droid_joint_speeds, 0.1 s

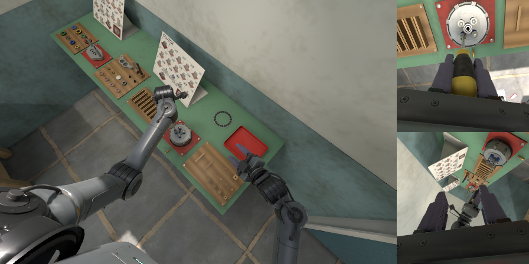R joints -1 6 -12 101 -52 -34 -33, 467 6 1133, 45 72 -54, -79 4 -61, 52. L joints 15 4 5 78 38 -93 102, 497 361 1034, 1 1 -100, -55 -83 -1, 31. Torso joints 728. Base. Head 31 67. Camera 210 30 1837, 34 20 -92, 52 -86 0

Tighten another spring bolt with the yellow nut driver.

[0.00, 0.00, 0.00, 0.00, 0.00, 0.00, 0.00, 0.45, -0.10, -0.01, 0.18, 0.13, -0.96, 0.00, -1.36, 1.00, 0.000, 0.000, 0.000, 0.00, 0.00, 0.00]
